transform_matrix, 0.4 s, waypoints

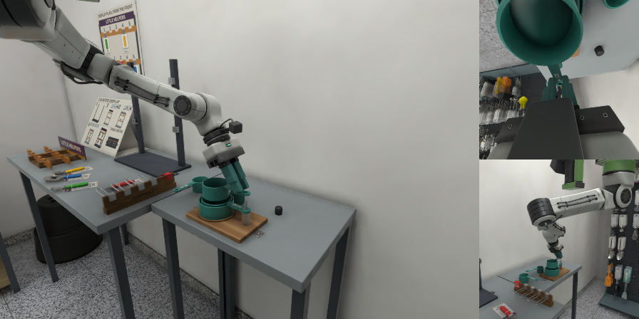R 710 55 116, 20 -50 -84, 93 37 0, 15. Base. Camera 415 -465 388, 47 83 -32, 87 -50 -1
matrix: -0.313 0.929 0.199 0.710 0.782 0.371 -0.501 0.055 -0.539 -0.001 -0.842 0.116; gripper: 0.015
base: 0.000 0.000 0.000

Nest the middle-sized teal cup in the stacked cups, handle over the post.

matrix: -0.306 0.932 0.195 0.710 0.785 0.363 -0.503 0.054 -0.539 -0.001 -0.842 0.103; gripper: 0.000
